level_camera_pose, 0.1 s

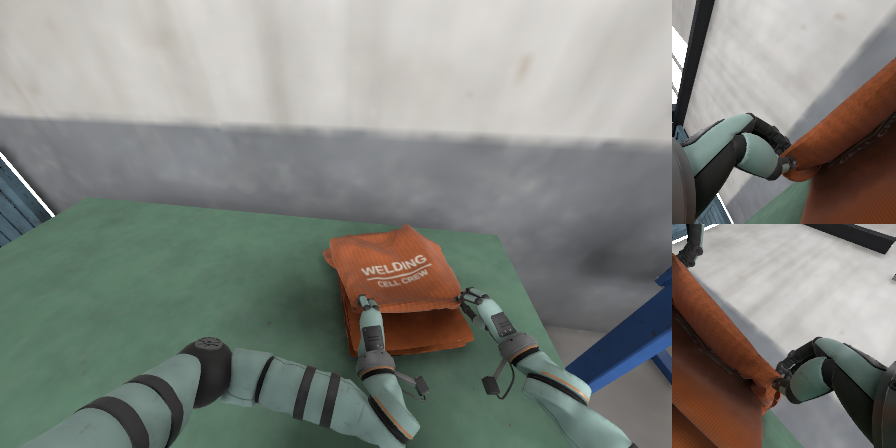R 279 499 345, -25 59 77, -18 -81 56, 0, tips 12 37 102, 19 45 104, 3 44 103. L 58 486 320, -11 58 81, 8 81 -57, 3, tips 11 -34 103, 18 -49 105, 4 -51 105. Base. Head 4 32. Camera 599, -1 62 79, 100 1 0
R570625336475559577482419556000t500500500i500500500m500500500 L515622330489558581508581443003t500500500i500500500m500500500 B500500500 E500500

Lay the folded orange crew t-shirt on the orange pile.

R570625336476560576482420557000t503515492i498489495m501497498 L515622330489559580508581442000t504480491i498514494m500508496 E501500
